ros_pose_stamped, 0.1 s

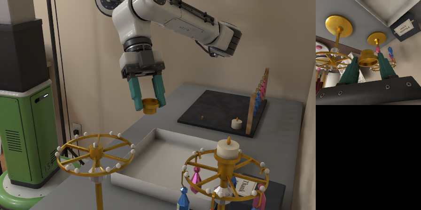R 559 -361 1081, 36 -45 -82, 78 63 0, 46. Base. Camera 758 -1019 1367, -24 89 -39, 96 27 1
pose: {position: {x: 0.5586, y: -0.3614, z: 1.0809}, orientation: {x: 0.412, y: 0.860, z: -0.133, w: 0.272}}
gripper: {position: 0.0461}
base: {forward: 0.0000, left: 0.0000, turn_left: 0.000}

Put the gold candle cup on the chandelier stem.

pose: {position: {x: 0.5343, y: -0.4142, z: 1.0898}, orientation: {x: 0.434, y: 0.849, z: -0.140, w: 0.269}}
gripper: {position: 0.0406}
